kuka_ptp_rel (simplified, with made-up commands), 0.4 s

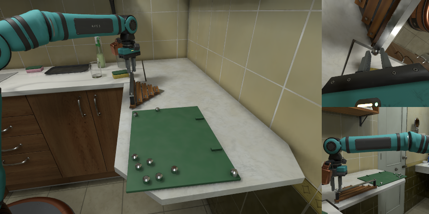R joints -23 16 77 0 87 -85, 759 294 990, 0 0 -100, -95 -31 0, 26. Camera 424 -580 1270, 44 75 -49, 85 -52 -3

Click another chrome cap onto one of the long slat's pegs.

PTP_REL {A1 1.57, A2 -1.05, A3 -1.61, A4 0.01, A5 2.66, A6 -1.56}
